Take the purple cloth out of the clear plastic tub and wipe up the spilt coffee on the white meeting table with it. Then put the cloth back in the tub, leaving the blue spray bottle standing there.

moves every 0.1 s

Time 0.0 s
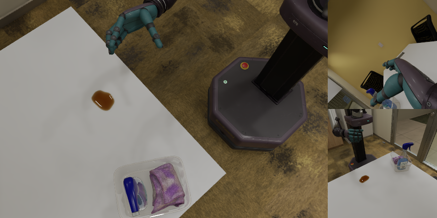C569 R483646350511496401401487490096t515488623i521606624m504606625r487607622l472604602e553586427

R502499500t500501500i500499500m500499500r500499500l500499500
R503501496502501500500t500512501i500488501m500488500r500488500l500491505
R504505490504502499500t500511501i500487501l500492504
R507511478509505498500t500514501i500487501m500488500r500489500
R511517466514508498500t500502500i500499500m500499500r500494500l501494502
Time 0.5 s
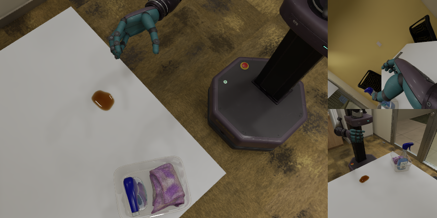C569 R484648346508502400401489492076t515502624i521591626m504593625r488594622l473594608e553584426

R513523456518510497500t500515501i500494501m500496500r500493500l500496502
R515526450521511496500t500505500i500497500m500495500l500497501
R516528447523512496500m500495500
R517529447523513495500i500499499m500496500
R518529447524513495500t500512499i500496500m500496500
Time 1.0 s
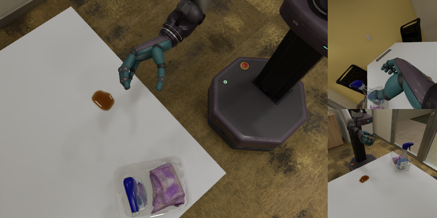C569 R488660326493529405400494506065t515508625i521587626m504588625r488588622l473589609e553577412

R517529448524513495500t502529496i500487499m500492499
R515526455521510496500t500497500i500500499m500499500e511481423
R512520467515508497500i500504500m500502500e515484425
R508512479510506498500e521486428
R506512486508505498500e527489421
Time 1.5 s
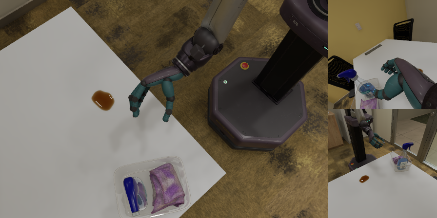C569 R492670312484551415401497517064t515508625i521587626m504587625r488588622l473589609e557570384

R504510488507504498500e537494411
R503505488506503499500e546500404
R502504488505503499500e551509405
R502500488505504500500e556517409
R503501484506504500500e562528410
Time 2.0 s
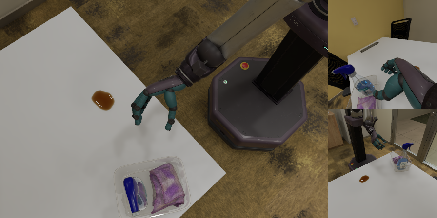C569 R493674308482558421402498521065t515507625i521587626m504587625r488588622l473589609e573571348

R504504476509506500500e571539412
R506508469512507500500e572545422
R508514463515508499500e568545437
R510519456518510498500e563545450
R512526450520512497500e553541462
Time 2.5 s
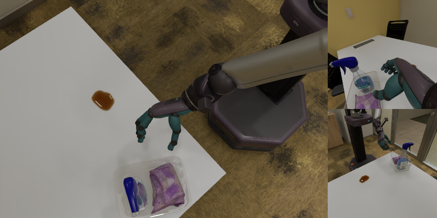C569 R496679295477572435405496530065t515507625i521587626m504587625r488588622l473589609e598585320

R514531446522513496500e536534474
R514533444523513496500e513523486
R513533445523513497500e488514496
R512529449520511497500e471510502
R509521459516509498500e466510503
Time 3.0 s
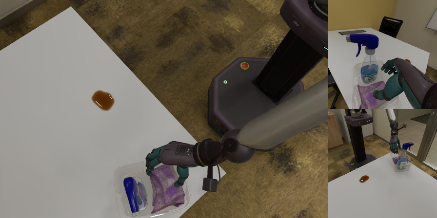C569 R501694274473589463410491543065t515507625i521587626m504587625r488588622l473589609e603595314

R506513471511507499500e471510503
hold
R502503494503502500500
hold
hold
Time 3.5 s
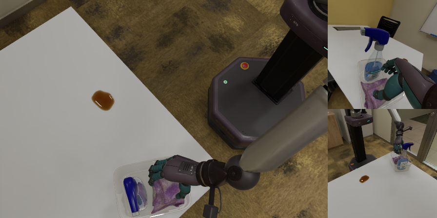C569 R502696269472592471412487546065t515507625i521587626m504587625r488588622l473589609e596597315

hold
hold
hold
hold
R500499502
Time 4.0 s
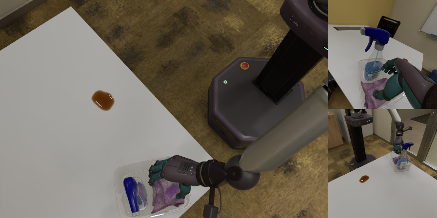C569 R502696269472592471412487546065t515507625i521587626m504587625r488588622l473589609e596597315

hold
R500498502
hold
hold
hold
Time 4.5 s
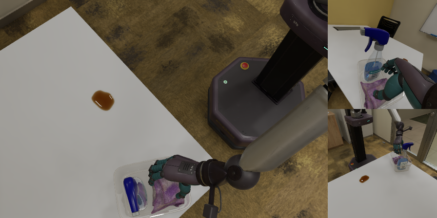C569 R502696269472592471412487546065t515507625i521587626m504587625r488588622l473589609e596597315

R499507502500500499500
R498516503500499499500
R496530504501499499500
R495540504501499499500
R496545504
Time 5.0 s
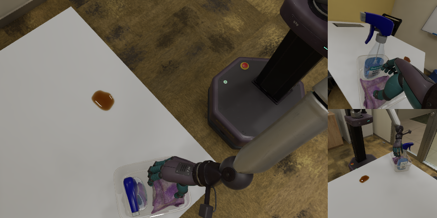C569 R501706269473592472412488545065t515507625i521587626m504587625r488588622l473589609e594602313

R497544503e495537491
R499538502e499533492
R499531502
R500524501
R500520502
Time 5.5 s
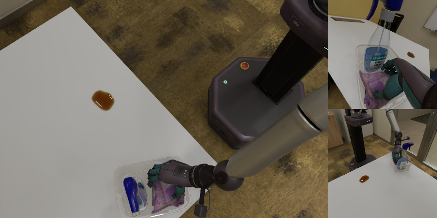C569 R500719270474592472412488545065t515507625i521587626m504587625r488588622l473589609e592614311

R500513501
hold
hold
Rr499500500
hold
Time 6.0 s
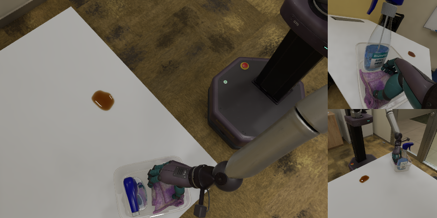C569 R500721270473592472412488545065t515507625i521587626m504587625r488587621l473589609e592617310

hold
Rt500504500i500496500m500495500r500494500l500495500
hold
Rt500504500i500496500m500495500l500495500
Rt499504500i500496500m500495500r499495501l500495500
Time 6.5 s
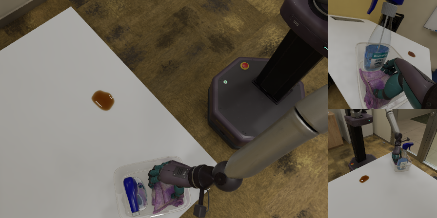C569 R500721270473592472412488545057t516510625i521583626m504582625r488584621l473584609e592617310

R501502501499499500500t499504500i500495500m500495500r499495501l500495500
Rt499504500i500495500m500495500r499495500l500495500
Rt499504500i500495500m500495500r500495500l500495500
R501502501499499500500t499504500i500495500m500495500r500495500l500495500
Rt499504500i500494500m500495500r500495500l500495500
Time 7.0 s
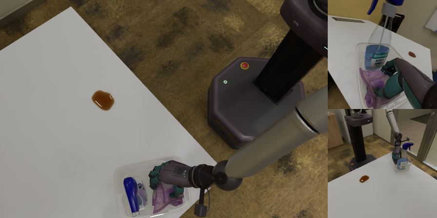C569 R500721270473592472411487544046t515515625i521575626m504576625r488578621l473576609e592617310

Rt500505500i500494500m500495500r499496500l500495500
R501502502499499501500i500494500m500495500r499496500l500495500
Rt500505500i500494500m500495500r499496501l500495500
R501502502t499505500i500494500m500495500r500496501l500495500
R500502501500499501500t499506500i500493500m500495500r500496500l500495500
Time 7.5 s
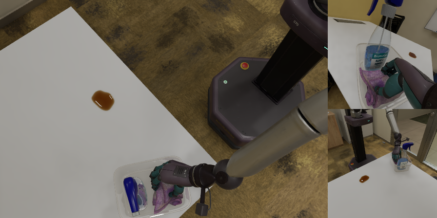C569 R500721270472592471411486543036t515518625i521567626m504571625r488573622l473569609e594617309

R500502501t499507500i500493500m500495500r500495500l500495500
Rt500507499i500492499m500494499r500495500l500495500
R501502501499499500500t500508499i500491499m500494500l500495500
R501502501499499500500t500503499i500492499m500494500r500495500l500495500
R501502501499499501500i500492499m500495500r499495500l500495500
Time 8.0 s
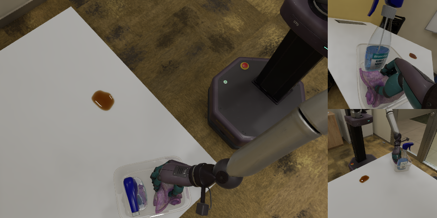C569 R499721270471591471410485542028t515519625i521560626m504565626r488568621l472562609e594618309

R501502501499499501500i500491499m500493499l500495500
Ri500492499m500493499r500495500l500494500
R501502501499499500500i499491499r500495500l500494500
Ri499491498m500494500r500495500l500494500
R501502501499499500500i499494498m500494499r500495500l501494500
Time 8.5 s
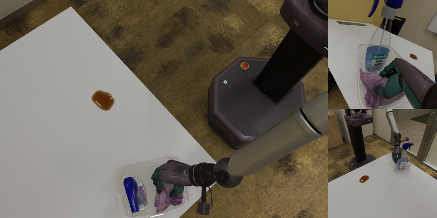C569 R499721270470591470410484541026t515516625i521553627m504559626r488562621l472554610e596619309

Ri500497499m500493499r500495500l501494499
Rm500493499r500495500
Rm500493499r500495500
R501503501500500500500m500493499r500495500l500499500
Rt500518497i499492497m501495497r500489500
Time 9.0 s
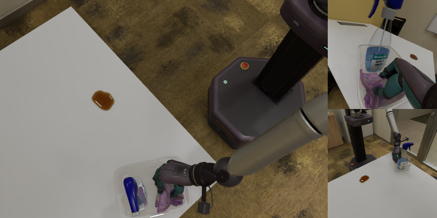C569 R499721270470591470410484540024t516514625i521551626m503554627r488557622l472549609e596619309

Rt502537491i498483493m501491495r500496498
Rt505552480i497475487m501487492r501493497
Rt506554477i497474486m501486493r501492496
Ri497474485m501485492r501494498
Rt506551476m502484492
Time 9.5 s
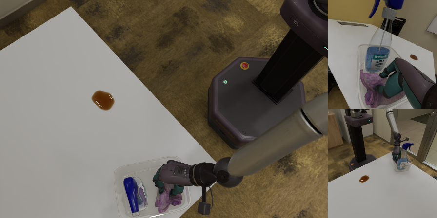C569 R499721270470591470410484540014t516521624i521548625m507552625r487553621l473549609e596619309

Rt506552476m499484492r501495498
Rm499483492
R501503502t506552475
R501502502t506552475m502483491
R501496502m502483491
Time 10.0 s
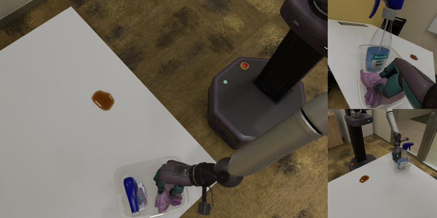C569 R499720269470591470410484540013t516522624i521549625m503551626r488553621l473549609e596619309

R501486502
R501470502499501500500
R501455502t506552475e505464506
R500443502m501482491r501495498e505455510
R500439503e504453513
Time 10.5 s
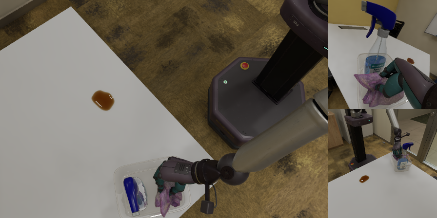C569 R499707270470590470410484540013t516523625i521549625m504552627r488552621l472549609e597609310

R496441509499501501500t506552475
R492447518499503502500m501482490
R484462533499505503500
R477478546499507504500
R470494557498508505500e503508495
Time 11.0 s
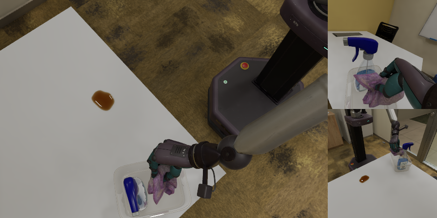C569 R494690280465589470413481545013t515523625i521549625m504552627r488552621l472549609e599595315

R466504562498508506500e503523489
R463510563498508507500e500534486
R461513563498508507500e495541487
R459514562498509507500
R458516562498509507500
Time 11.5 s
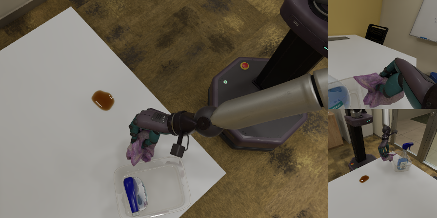C569 R479695304455585472420475555013t515523624i521549625m504552627r488552621l472549609e598606311

R457516560498508506500t507552475
R456517559498508506500
R456517559498507506500
R456518559499507506500
R456518559499507506500
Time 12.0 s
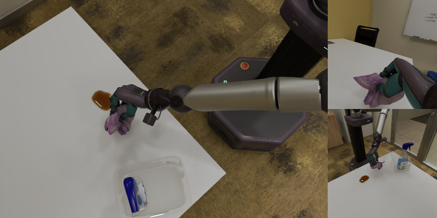C569 R461702327446581475428471563013t514524624i521550625m504552628r488553621l472549609e588626310

R456519558499507506500
R458521555498507505500
R462525551498506505500
R469529542
R478534532499503503500
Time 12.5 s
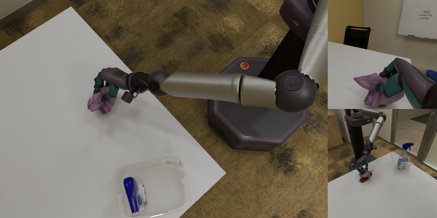C569 R445711347440577478434468568012t514524624i521550625m504553628r488553621l472549609e575646318

R487533519
R494530510
R498521504
hold
hold
